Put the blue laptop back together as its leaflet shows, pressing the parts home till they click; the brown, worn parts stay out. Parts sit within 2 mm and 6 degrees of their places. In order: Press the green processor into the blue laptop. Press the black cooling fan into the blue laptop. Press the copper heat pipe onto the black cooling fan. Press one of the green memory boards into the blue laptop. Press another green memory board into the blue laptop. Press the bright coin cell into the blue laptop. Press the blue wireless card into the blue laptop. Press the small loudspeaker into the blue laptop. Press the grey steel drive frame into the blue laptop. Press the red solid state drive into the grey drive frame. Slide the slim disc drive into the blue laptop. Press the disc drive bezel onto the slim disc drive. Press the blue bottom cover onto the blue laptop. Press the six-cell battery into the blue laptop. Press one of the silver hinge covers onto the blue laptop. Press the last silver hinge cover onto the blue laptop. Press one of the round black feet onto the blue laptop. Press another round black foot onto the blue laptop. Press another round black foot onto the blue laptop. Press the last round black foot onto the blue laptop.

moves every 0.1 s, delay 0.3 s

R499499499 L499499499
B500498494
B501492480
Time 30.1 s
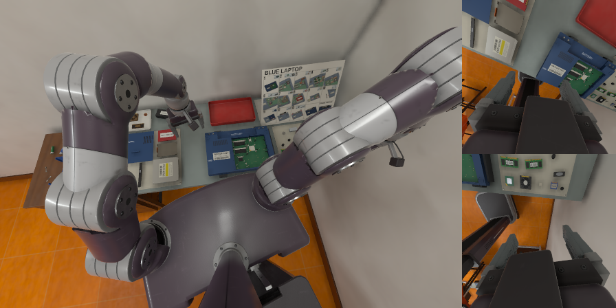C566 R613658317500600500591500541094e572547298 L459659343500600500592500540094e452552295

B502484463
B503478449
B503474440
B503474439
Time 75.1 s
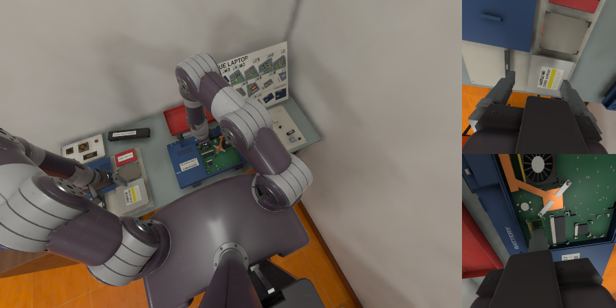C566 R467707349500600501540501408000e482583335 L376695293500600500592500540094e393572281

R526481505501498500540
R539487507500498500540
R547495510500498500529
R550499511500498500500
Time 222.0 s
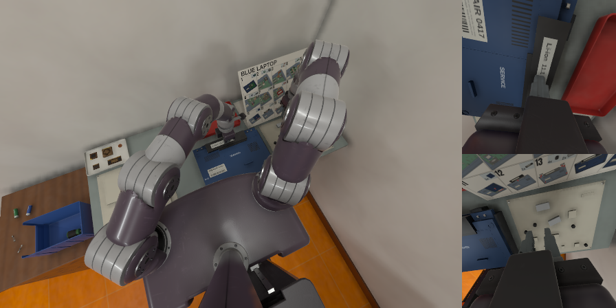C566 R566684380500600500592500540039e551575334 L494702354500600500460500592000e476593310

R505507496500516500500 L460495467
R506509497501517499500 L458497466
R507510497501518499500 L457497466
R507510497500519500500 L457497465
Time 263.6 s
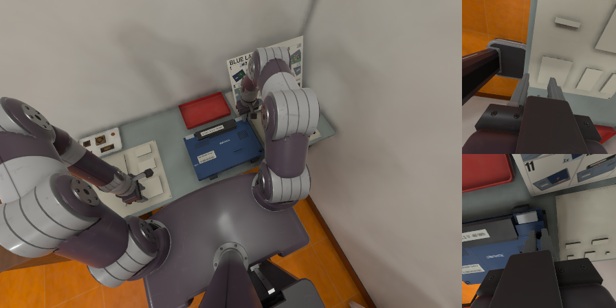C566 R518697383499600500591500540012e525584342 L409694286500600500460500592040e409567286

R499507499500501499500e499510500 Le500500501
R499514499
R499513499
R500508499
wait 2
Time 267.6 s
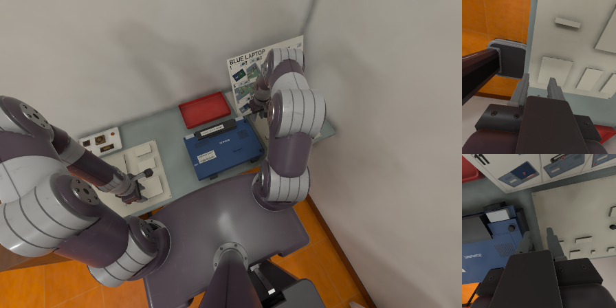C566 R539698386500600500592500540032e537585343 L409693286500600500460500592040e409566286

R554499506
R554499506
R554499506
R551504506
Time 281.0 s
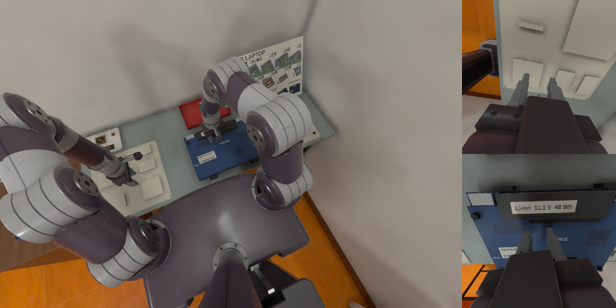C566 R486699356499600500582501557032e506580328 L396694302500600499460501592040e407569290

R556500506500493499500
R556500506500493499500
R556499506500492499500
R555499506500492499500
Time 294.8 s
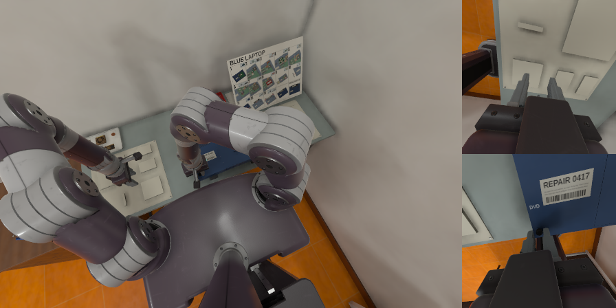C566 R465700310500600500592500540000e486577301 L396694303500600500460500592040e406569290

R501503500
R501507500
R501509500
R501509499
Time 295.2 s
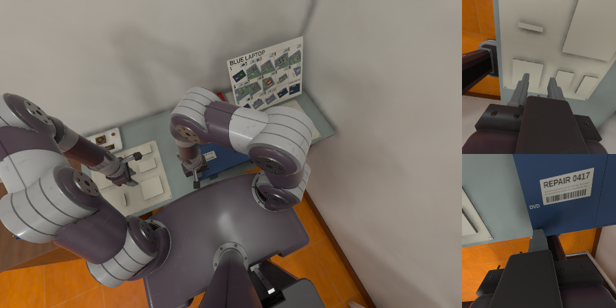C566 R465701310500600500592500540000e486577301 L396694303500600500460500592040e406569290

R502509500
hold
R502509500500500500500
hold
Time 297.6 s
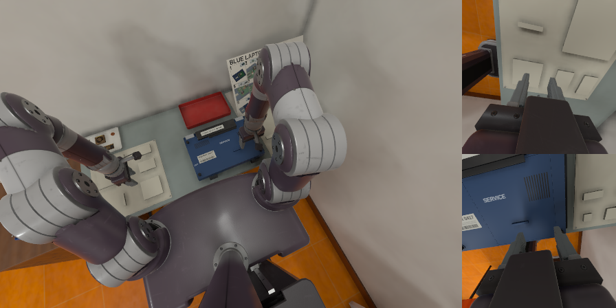C566 R525690348498600500592502540060e529567323 L396693303500600500460500592040e406568290

R548494528
R547493527
R538494522
R527495516
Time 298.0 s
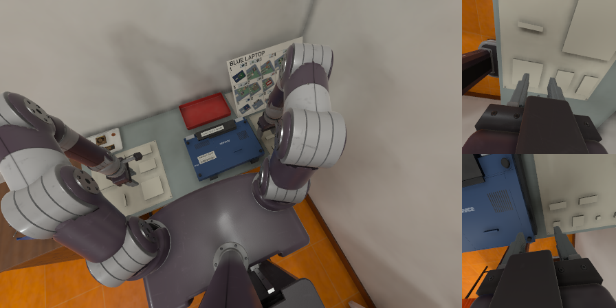C566 R546689360498600500592502540060e541570326 L396695302500600500460500592040e405570291

R519496511
R513497507
R507498503
hold
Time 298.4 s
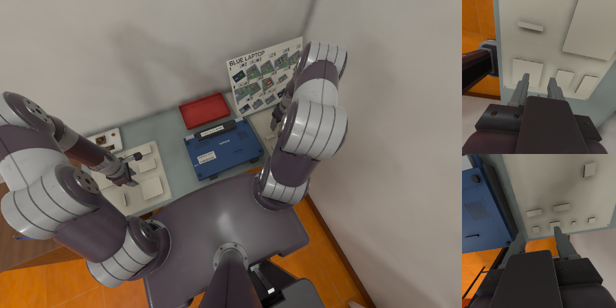C566 R559687368499600500592501540060e548572329 L395695302500600500460500592040e405569291

R501499499
hold
hold
hold
hold
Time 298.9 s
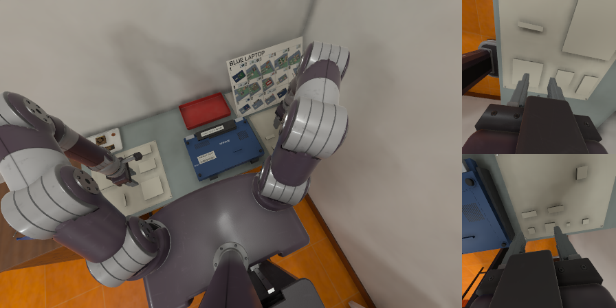C566 R561687369500600500592500540060e549573329 L395695302500600500460500592040e405569291

R499499499
R498499499
hold
hold
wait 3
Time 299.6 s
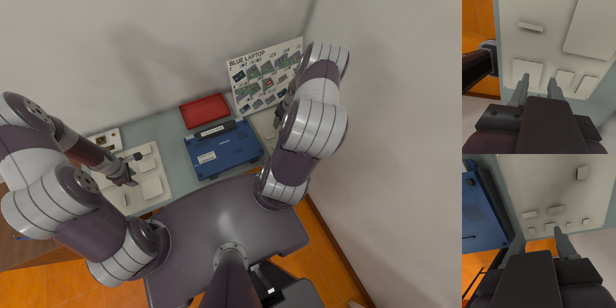C566 R560687369500600500592500540060e549573329 L395695302500600500460500592040e405569291

hold
hold
hold
hold
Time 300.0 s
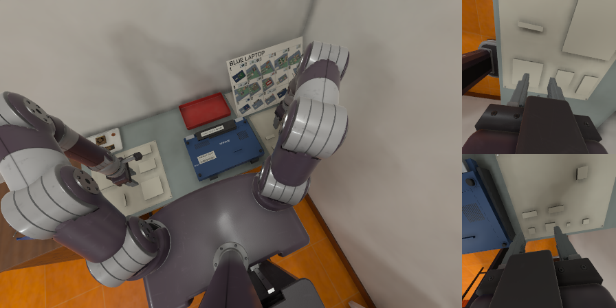C566 R560687369500600500592500540060e549573329 L395695302500600500460500592040e405569291

hold
hold
hold
hold
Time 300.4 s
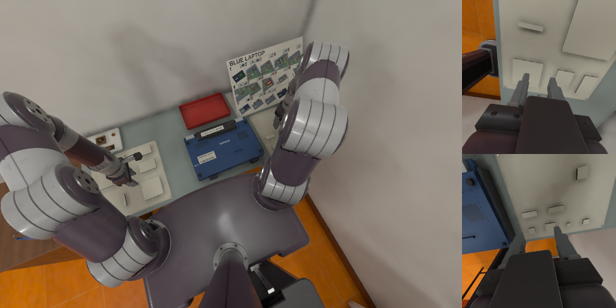C566 R560687369500600500592500540060e549573329 L395695302500600500460500592040e405569291

done
